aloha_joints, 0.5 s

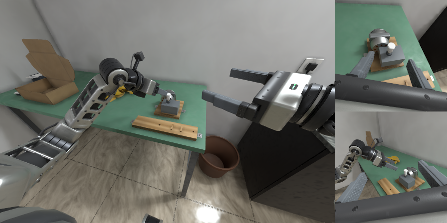R joints 36 25 -17 141 -121 65 1, 387 -24 302, 51 86 -7, 85 -50 15, 110. L joints 40 40 -20 121 -135 83 21, 527 198 178, 76 -28 -59, -35 -94 0, 70. Torso joints 306. Camera 122 26 410, 75 23 -62, 30 -95 0
[0.698, 0.704, -0.355, 2.116, -2.358, 1.447, 0.368, 0.64, 0.629, 0.432, -0.292, 2.458, -2.106, 1.137, 0.015, 1.00, 0.306]

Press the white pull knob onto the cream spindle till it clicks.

[0.693, 0.769, -0.278, 2.222, -2.267, 1.525, 0.411, 0.64, 0.630, 0.432, -0.292, 2.458, -2.108, 1.138, 0.016, 1.00, 0.306]
